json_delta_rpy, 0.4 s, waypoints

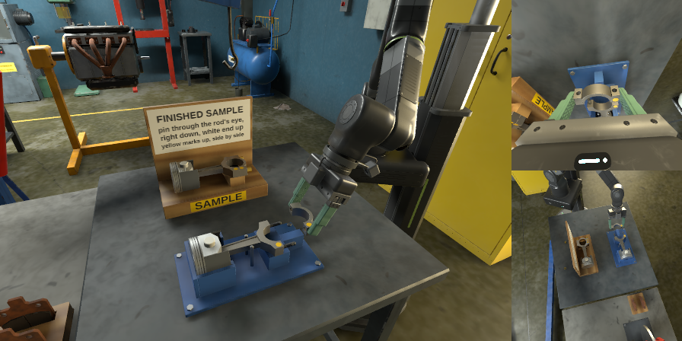R 310 548 85, 39 20 -90, -46 89 0, 80. Base. Camera 350 1003 465, 12 -85 -52, -99 -14 1

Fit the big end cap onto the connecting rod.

{"arm": {"position": {"x": 10.7, "y": 13.7, "z": -17.4}, "rotation": {"roll": 0.0, "pitch": 0.0, "yaw": 2.6}, "grip": 0.61}, "base": {"forward": 0.0, "left": -0.1, "turn_left": 0.0}}
